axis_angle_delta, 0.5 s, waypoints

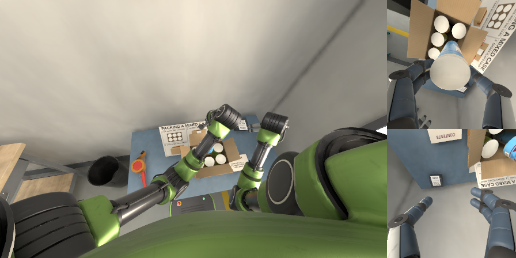R 407 -433 497, 42 1 -91, 5 100 3, 73, tips 0 -46 145, 12 44 147, -12 44 146. L 422 -170 503, -1 -1 -100, 97 26 -2, 59, tips 0 37 145, 12 -38 146, -12 -39 146. Base. Camera 100 -14 1113, 51 -9 -86, -17 -99 0

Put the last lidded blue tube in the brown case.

right position: 0.0 0.0 0.0; rotation: -1.00 0.08 0.02 0.1; gripper: 7.3; thumb: 0.0 0.0 0.0; index: 0.0 0.0 0.0; middle: 0.0 0.1 0.0
left position: -0.4 0.0 -20.1; rotation: 0.01 -0.07 1.00 31.4; gripper: 4.3; thumb: 0.0 -1.5 -0.2; index: 0.0 1.2 -0.2; middle: 0.0 1.3 -0.2
base: 0.0 0.0 0.0
